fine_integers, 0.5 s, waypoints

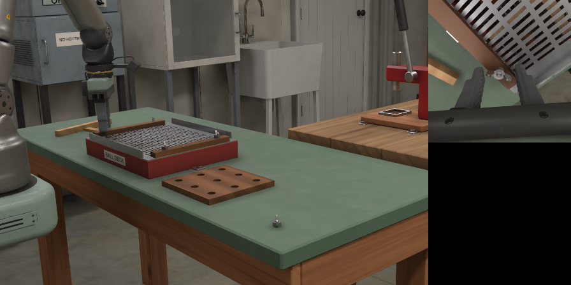R 385 198 68, 0 0 -100, -59 -80 0, 38. Base. Camera -276 -1129 369, 58 78 -24, 79 -61 -5
38472,19829,6823,29815,-9816,11,3776,0,0,0

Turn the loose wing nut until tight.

38500,19862,6746,30227,8511,32,3775,-5,-51,0
